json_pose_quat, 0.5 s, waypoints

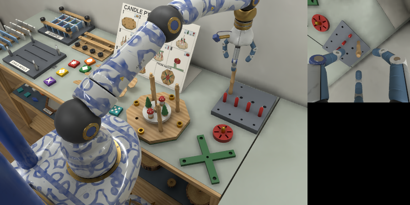R 680 -148 201, 0 1 -100, 96 26 0, 76, tips 0 -46 147, 39 23 147, -40 23 147. Base. Camera -153 -446 879, 52 46 -72, 60 -80 -8
{"arm": {"position": [0.680, -0.148, 0.201], "rotation": [0.005, -0.607, -0.795, -0.004], "gripper": 0.076, "thumb": [0.000, -0.046, 0.147], "index": [0.039, 0.023, 0.147], "middle": [-0.040, 0.023, 0.147]}, "base": [0.000, 0.000, 0.000]}

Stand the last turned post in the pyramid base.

{"arm": {"position": [0.679, -0.147, 0.150], "rotation": [0.001, -0.607, -0.795, -0.001], "gripper": 0.041, "thumb": [0.000, -0.026, 0.147], "index": [0.023, 0.013, 0.147], "middle": [-0.023, 0.014, 0.147]}}
